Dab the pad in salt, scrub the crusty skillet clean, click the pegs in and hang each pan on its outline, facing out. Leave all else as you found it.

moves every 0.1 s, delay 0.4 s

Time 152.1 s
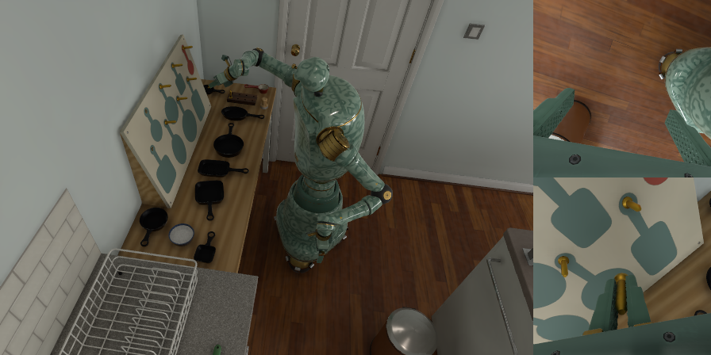C548 R438777651426562524549526583011e494766705 L578886482498600500501500600110e642817516

R477474458504499514500
R479474459504499513500
R481476462504499512500
R485481471503500510500
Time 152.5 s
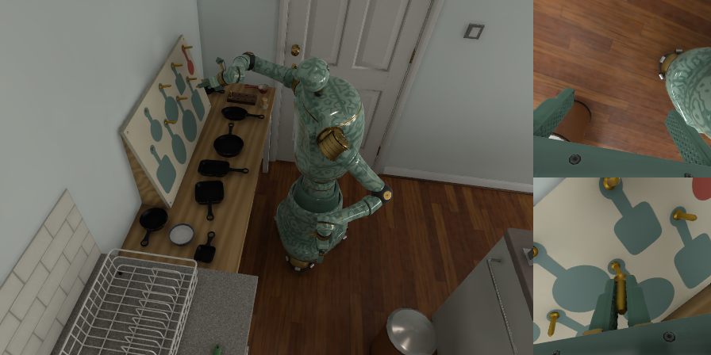C548 R427766633416546528544530585011e484762686 L578886482498600500501500600110e642817516

R490487481502500507500
R495494492501499504500
hold
R500500501
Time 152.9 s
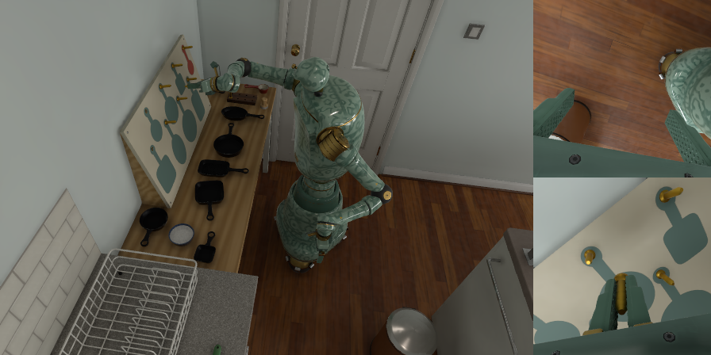C548 R419756617409529530539532586011e480760669 L578886482498600500501500600110e642817516

hold
hold
B504502505
B510507514
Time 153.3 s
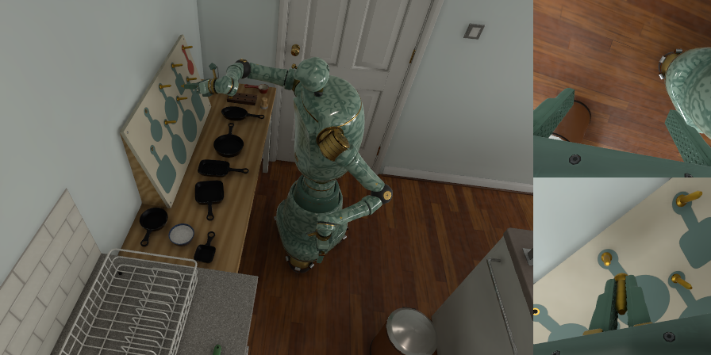C548 R418755615408526529537532587011e479760667 L578886483498600500501500600110e642817516

B516512523
B521516529
B524518534
B525518535
B524517533
